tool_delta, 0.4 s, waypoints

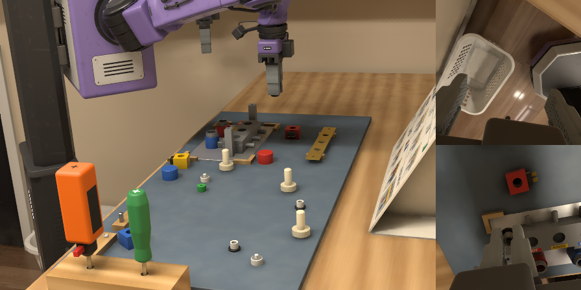R 106 434 1586, 1 100 0, -33 1 -94, 12. L -64 422 2083, 0 100 0, 2 0 -100, 94. Base. Camera 558, -2 34 94, 100 7 0

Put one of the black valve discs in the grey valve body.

R439531538499499500488 L500500500500500500500 B500500500
